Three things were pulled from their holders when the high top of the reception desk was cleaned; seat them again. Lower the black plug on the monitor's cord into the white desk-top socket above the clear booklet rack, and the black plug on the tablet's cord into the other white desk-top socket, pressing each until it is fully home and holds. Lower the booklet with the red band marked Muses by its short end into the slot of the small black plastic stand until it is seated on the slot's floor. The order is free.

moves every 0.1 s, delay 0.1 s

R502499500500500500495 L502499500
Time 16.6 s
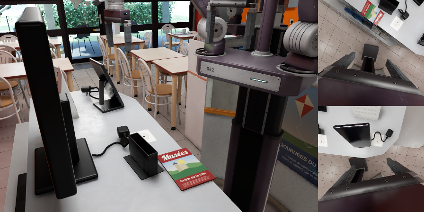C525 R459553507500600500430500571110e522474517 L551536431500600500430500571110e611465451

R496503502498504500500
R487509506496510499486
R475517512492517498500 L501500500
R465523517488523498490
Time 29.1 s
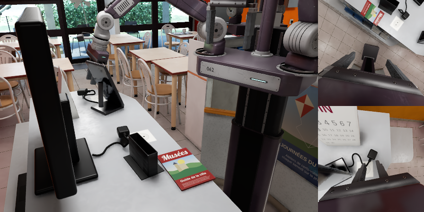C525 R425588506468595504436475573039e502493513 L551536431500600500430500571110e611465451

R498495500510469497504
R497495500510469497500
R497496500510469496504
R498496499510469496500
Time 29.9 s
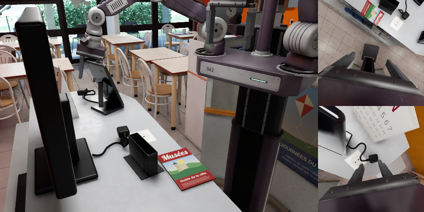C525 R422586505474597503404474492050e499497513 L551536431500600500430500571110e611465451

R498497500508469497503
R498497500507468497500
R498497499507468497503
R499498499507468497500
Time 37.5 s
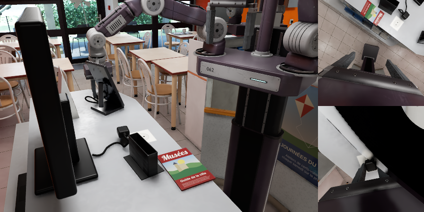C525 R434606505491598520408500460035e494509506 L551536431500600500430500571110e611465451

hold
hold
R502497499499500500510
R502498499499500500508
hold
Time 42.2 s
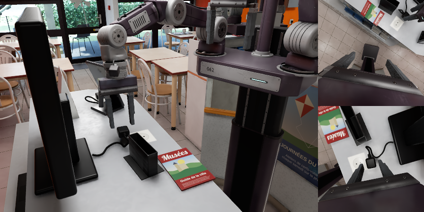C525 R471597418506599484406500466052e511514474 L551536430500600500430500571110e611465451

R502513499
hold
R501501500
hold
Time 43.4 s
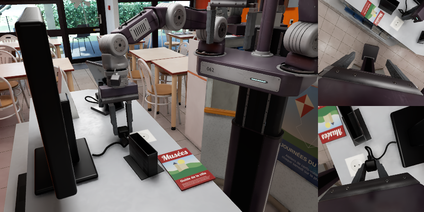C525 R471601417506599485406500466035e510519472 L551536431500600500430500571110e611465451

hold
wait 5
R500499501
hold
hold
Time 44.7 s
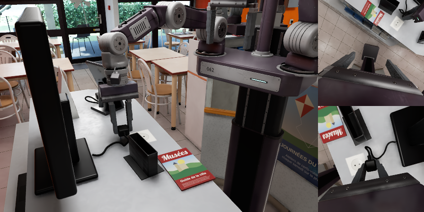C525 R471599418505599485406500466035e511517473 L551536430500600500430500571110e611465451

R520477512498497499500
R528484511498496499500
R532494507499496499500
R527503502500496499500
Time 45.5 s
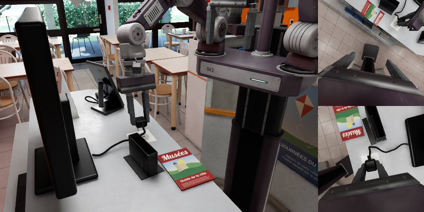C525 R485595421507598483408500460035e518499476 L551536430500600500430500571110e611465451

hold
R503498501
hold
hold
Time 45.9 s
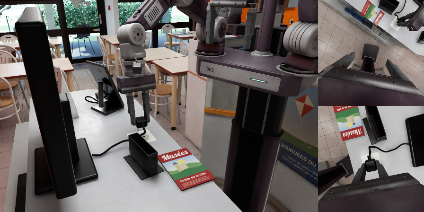C525 R485595421507598482408500460035e518499476 L551536431500600500430500571110e611465451

R502507501
R503514501500499500500
R503515501
R502511500
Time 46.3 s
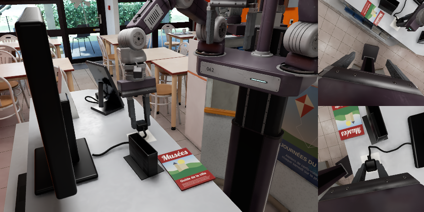C525 R486599421507598483409500459035e518500475 L551536430500600500430500571110e611465451

R502510501
R502508501
R502505501
hold
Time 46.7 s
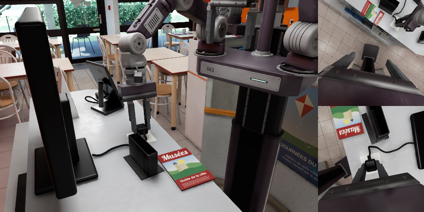C525 R486601421507598482409499459035e517502474 L551536431500600500430500571110e611465451

hold
R502501501498499498500
R502497501495499497500
R502498501493500496500
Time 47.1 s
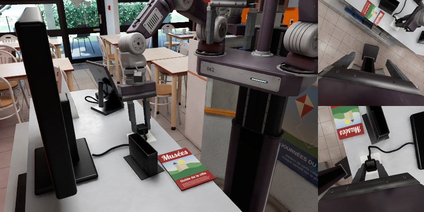C525 R486601421508598480409499459035e517502475 L551536430500600500430500571110e611465451

R502499501493500497500
R502503501495500498500
R503504501498499499500
R503505501
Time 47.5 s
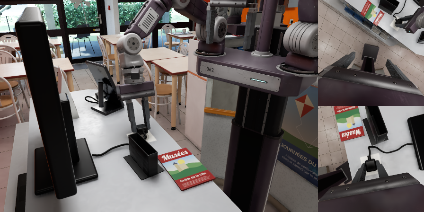C525 R485602421512595471409499460035e515501478 L551536431500600500430500571110e611465451

hold
hold
R503501501506499501500
R503497501511499504500
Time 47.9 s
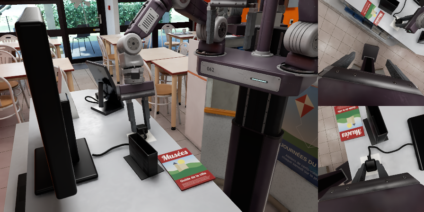C525 R485602421512595472409499459035e515501478 L551536431500600500430500571110e611465451

R503497501514499506500
R502499501514500506500
R502503502510500504500
R502505502505500502500
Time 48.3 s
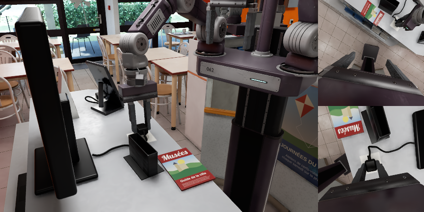C525 R486602421504599490409500459035e518504472 L551536430500600500430500571110e611465451

R501504502
hold
hold
hold
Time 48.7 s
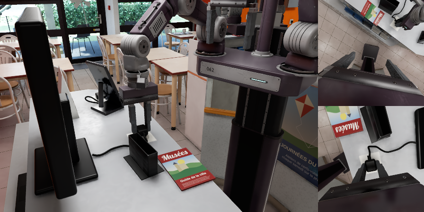C525 R485603421503600492409500459035e519506471 L551536431500600500430500571110e611465451

R502506501
R502512501
R502515501
R502519501
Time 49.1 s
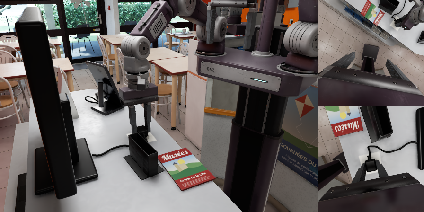C525 R485604421503600491409499458035e518507471 L551536431500600500430500571110e611465451

R502523501
R502524500
R503521500
hold
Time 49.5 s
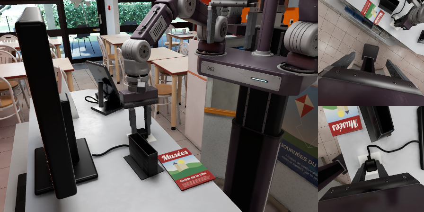C525 R485606421503600491409499459035e518508470 L552536432500600500430500571110e611465451

hold
hold
R503509500
R503502500
R503499500
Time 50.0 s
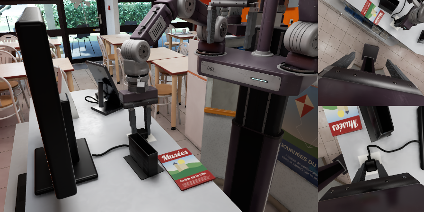C525 R485606421503600491409499459035e518508470 L551536431500600500430500571110e611465451

R503498500
hold
hold
R503498501500500500500
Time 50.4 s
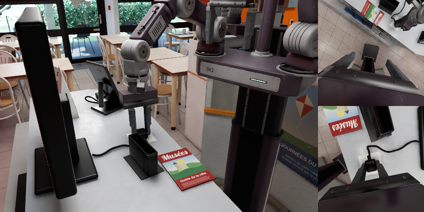C525 R485606421503600492409499459035e518507471 L551536431500600500430500571110e611465451

hold
hold
hold
R503498500500500500510 L498507494499505499500
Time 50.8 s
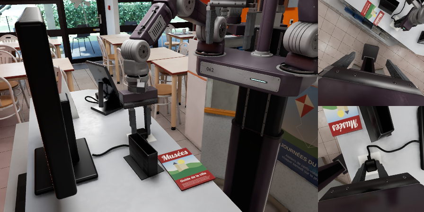C525 R485606421503600491409499459035e518507471 L551536430500600500430500571110e611465451

R502497500501500500508 L494514487498511497500
R502488501 L489521480497519496500
R501478502 L486524475496526496500
R500471506501499500500 L483526472496530496500
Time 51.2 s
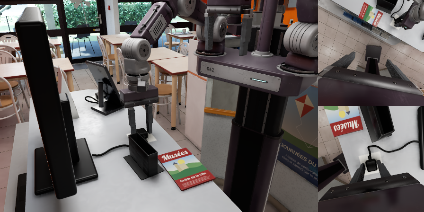C525 R486604421503600492409499459043e518506471 L548541426504600498442504581110e605467449

R500469513 L482527472496531495500
R500469527500499500500 L481528471496530495500
R500470539 L481529470496530496500
R501475548 L481531470496531496500
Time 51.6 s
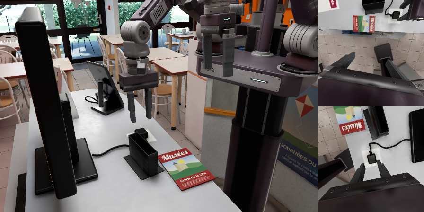C525 R485592426503600492409499458043e520496476 L540553413509599490482511598110e593472443

R501481551501500499500 L480531469496531495500
R501486551502501499500 L480532468496530495500
R500489548 L479533468496530495500
R501491539 L480533470496531494500
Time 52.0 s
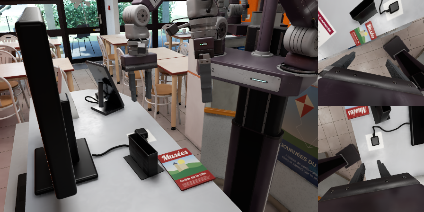C525 R485584446503600492409499458043e523483489 L532566400511598482526515595110e581481437

R501493528 L482532472496531494500
R501495516 L483532473496530494500
L485532475497530494500
R502499502500500500500 L486532478497530493500
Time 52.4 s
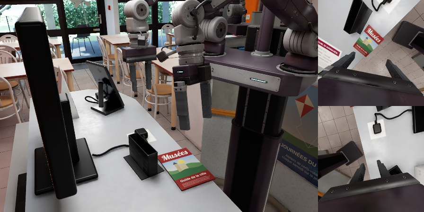C525 R485581459503600492409500459043e525478496 L524580388510596473565513575110e572493432

L488531481497528493500
L492527487498520495500
L496521494498511498500
L499512498499505500500
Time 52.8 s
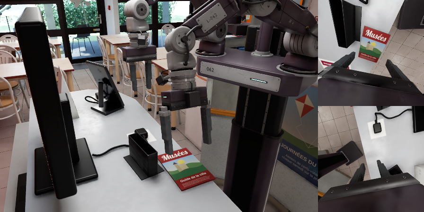C525 R485581459503600492409500459043e525477497 L519593380509594468589507545110e566504428

L501504500
hold
R501500500
hold
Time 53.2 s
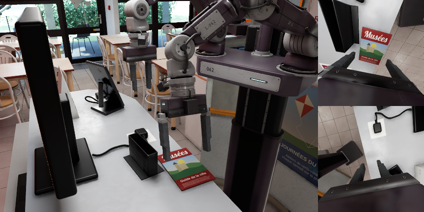C525 R485581459503600492409500459043e525477497 L518597380508594466591507541110e565506428

hold
hold
hold
hold
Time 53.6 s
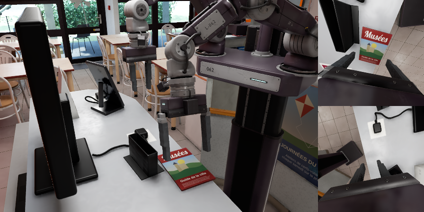C525 R485581459503600492409500459043e525478497 L518597380508594466591507541110e565506428

L503499501
hold
hold
hold
L501509500
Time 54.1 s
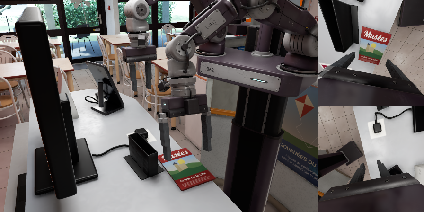C525 R485581459503600492409500459043e525478497 L519597380508594466591507541110e566505428

L501519500
L500522500
L500519500
L501514501
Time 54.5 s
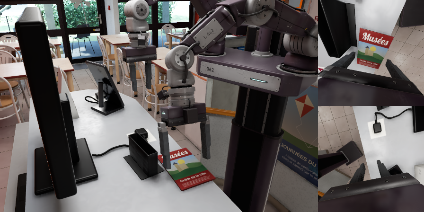C525 R485581459503600492409500459043e525478497 L518604380508594466591507541110e564509427

L502510501
L502505501
hold
hold
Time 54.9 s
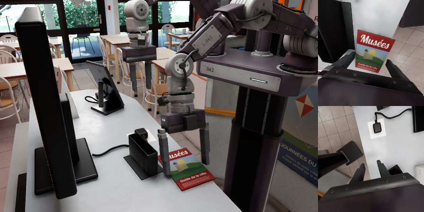C525 R485581459503600492409500459043e525477497 L518608380508594466591507541110e563512427

hold
L501499500500500500497
hold
hold
L502499500500500500497
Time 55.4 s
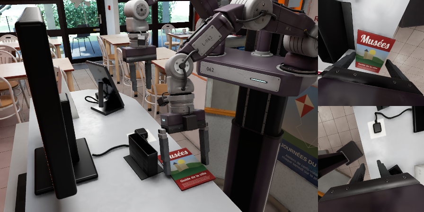C525 R485581459503600492409500459043e525478497 L518608380508594466591507541107e563512427

hold
L501499501500500500497
hold
L501500500500500500497
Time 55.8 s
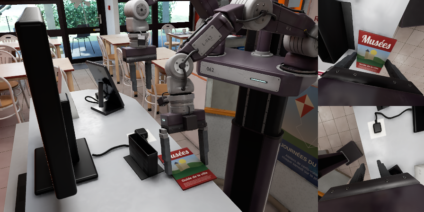C525 R485581459503600492409500459043e525478497 L518608380508594466591507541101e563512427

hold
L502499500500500501497
hold
hold
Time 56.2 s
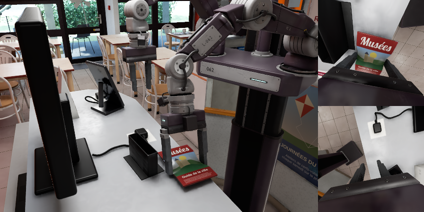C525 R485581459503600492409500459043e525478497 L518608380508594466591507541096e563512427

hold
hold
L504498495
L506498489
L508498486
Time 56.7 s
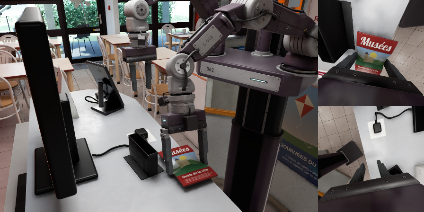C525 R485581459503600492409500459043e525478497 L519608379508594466591507541096e563512426

L507500488
L505500493
hold
hold
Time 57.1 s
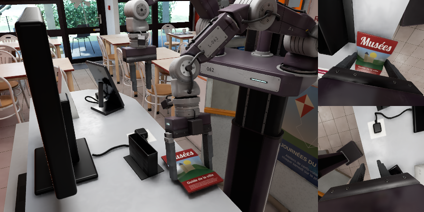C525 R485581459503600492409500459043e525478497 L521608374508594467591507541096e565512423

hold
hold
hold
L502499500499500500514
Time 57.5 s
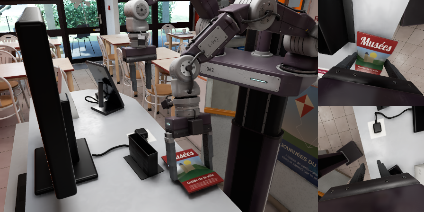C525 R485581459503600492409500459043e525478497 L521608374508594467591507541096e565512424

hold
L501499500500500500500
hold
hold
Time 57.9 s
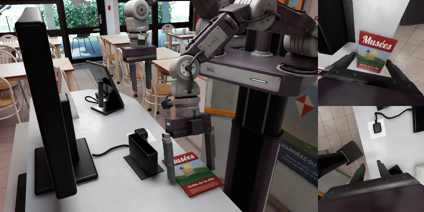C525 R485581459503600492409500459043e525478497 L521608374508594466591507541110e565512424

hold
L500498505
L496497512
L495498516
L496501514
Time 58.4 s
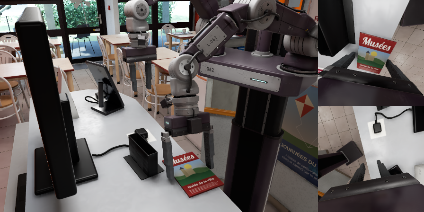C525 R485581459503600492409500459043e525478497 L520607377508594466591507541110e564511426

L498502508
L500501503
hold
hold
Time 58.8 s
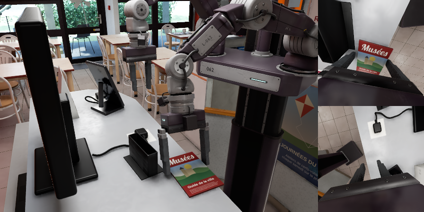C525 R485581459503600492409500459043e525478497 L518608380508594466591507541110e563512427

L502499500500500500497
hold
hold
L501499501500500500497
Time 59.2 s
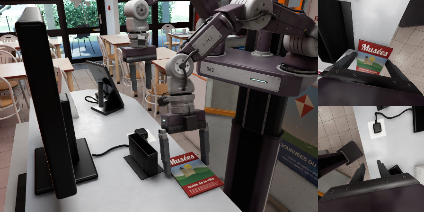C525 R485581459503600492409500459043e525478497 L519608380508594466591507541107e563512427

hold
L501499500500500500497
hold
L502499500500500500497
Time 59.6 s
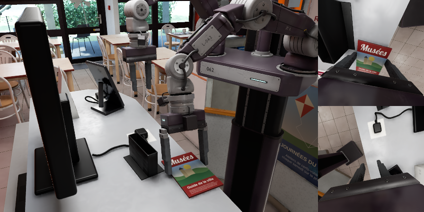C525 R485581459503600492409500459043e525478497 L518608380508594466591507541101e563512427

hold
L501499501
hold
hold
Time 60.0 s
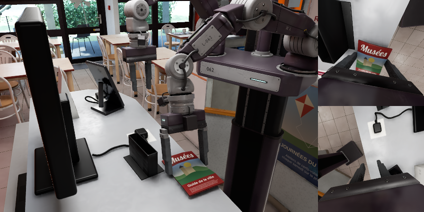C525 R485581459503600492409500459043e525478497 L518608380508594466591507541099e563512427

hold
L501489500500500501500
L500478501500498503500
L497472502502492510500
L492472503504486518500
